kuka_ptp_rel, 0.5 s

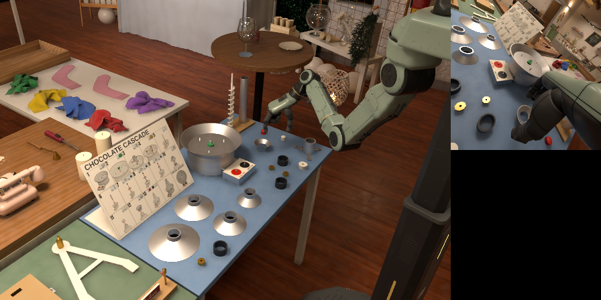R joints 28 26 85 36 -100 -66, 625 -147 153, -2 1 -100, 66 75 -1, 54, tips 20 6 149, 19 106 150, 8 52 90, -13 48 80. Torso joints 728. Base. Camera -352 1136 1113, 59 -58 -56, -69 -72 3

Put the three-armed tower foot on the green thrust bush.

PTP_REL {A1 12.04, A2 0.56, A3 -5.01, A4 1.58, A5 -2.94, A6 -12.91}
GRIP(54.5)
